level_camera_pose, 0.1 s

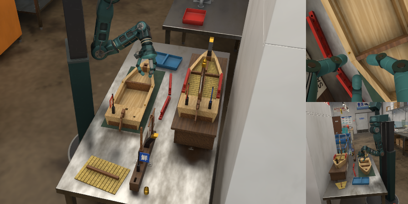R 3 1157 1639, 4 96 -26, -34 26 90, 40, tips 0 -28 153, 24 14 152, -24 14 153. Base. Camera 1294, 2 64 77, 100 -2 0
R501789660504596474466526590040t500500500i500500500m500500500 B500500500

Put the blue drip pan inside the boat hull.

R507793674507598481450520584040
